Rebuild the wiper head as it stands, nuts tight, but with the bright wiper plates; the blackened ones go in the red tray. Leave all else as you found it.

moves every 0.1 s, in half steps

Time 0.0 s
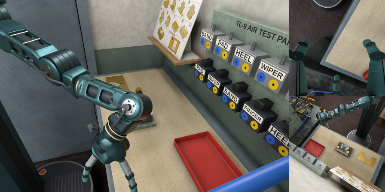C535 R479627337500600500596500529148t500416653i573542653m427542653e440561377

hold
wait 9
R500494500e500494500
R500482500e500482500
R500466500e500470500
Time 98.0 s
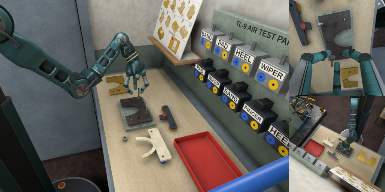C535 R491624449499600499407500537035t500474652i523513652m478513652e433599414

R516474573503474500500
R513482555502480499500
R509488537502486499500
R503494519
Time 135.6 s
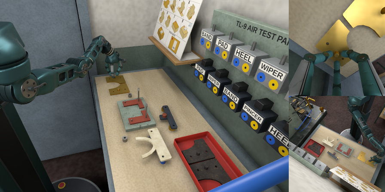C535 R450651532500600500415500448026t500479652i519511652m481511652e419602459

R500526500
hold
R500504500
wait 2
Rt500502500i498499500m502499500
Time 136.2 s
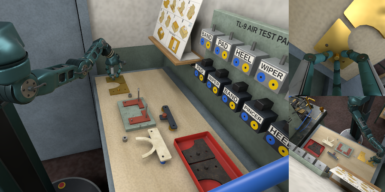C535 R450654532500600500415500448026t500479652i519511652m481511652e419604459

Rt500504500i496498500m504498500
Rt500504500i496498500m504497500
Rt500504500i496497500m504497500
Rt500504500i496497500m505497500
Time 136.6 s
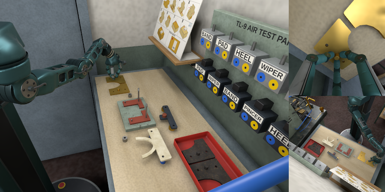C535 R450654532500600500415500448016t500484652i514508653m486508653e419604459

Rt500504500i496497500m505497500
Rt500504500i495497500m505497500
Rt500499500i498499500m501500500
Rt500515492i480489487m520489487
Rt500530480i465479467m536479467
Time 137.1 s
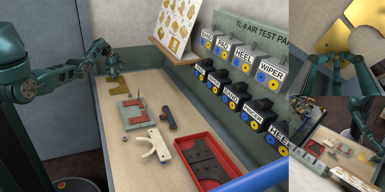C535 R450654532500600500415500448009t500486652i511506653m489506653e419604459

Rt500539468i457475449m544475448
Rt500537470i458475451m543475450
Ri458476452
Rm542476451
hold
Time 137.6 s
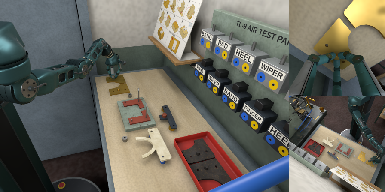C535 R450654532500600500415500448006t500488651i510506651m491505652e419604459

hold
hold
R502496499
R500494500
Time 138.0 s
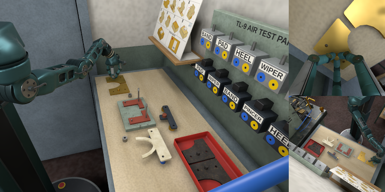C535 R450654532500600500415500448006t500488651i510506651m491505651e419604459

hold
hold
hold
R499494498
R500488497e502494499
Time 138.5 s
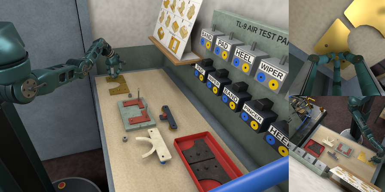C535 R450654532500600500415500448006t500488651i510506651m491505651e419604459

R500480497e502482499
R500470500e501472502
R499462498e501466502
R499450498e501458502
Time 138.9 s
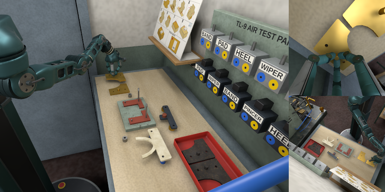C535 R450647532500600500415500448006t500488651i510506651m491505651e419599459

R500444500e501454502
R499450498e501458502
R499452498e500458500
R499456498e500458500
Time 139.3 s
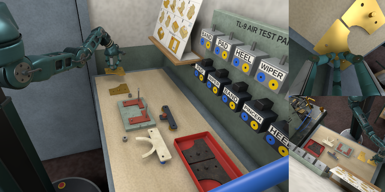C535 R450637532500600500415500448006t500488651i510506651m491505651e419589459

R500456497m541475452e500458500
R500452497e500456500
R500450500e501454502
R500458500e501460502
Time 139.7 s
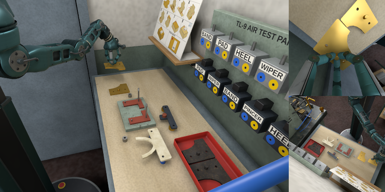C535 R450627532500600500415500448006t500488651i510506651m491505651e419580459

R499466498e500466500
R500464497e500466500
R499460498e500462500
R499458498e500460500
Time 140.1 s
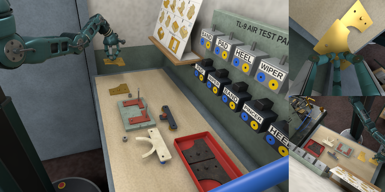C535 R450620532500600500415500448006t500488651i510506651m491505651e419572459

R499458498e500460500
R500458497e500460500
R500454497e500458500
R499452498e500456500
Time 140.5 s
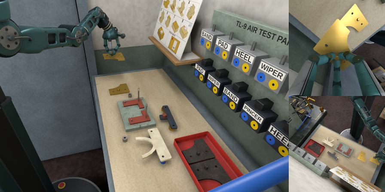C535 R451611532500600500415500448006t500488651i510506651m491505651e419564459

R499452498e500456500
R499452498e500456500
R499454498e500456500
R499456498i458475452m541475453e500456500
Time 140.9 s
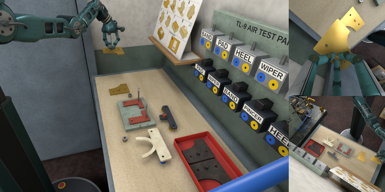C535 R450602532500600500415500448006t500488651i510506651m491505651e419554459

R499454498e500456500
R500454497e500456500
R502450499e501454502
R500454497e501458502
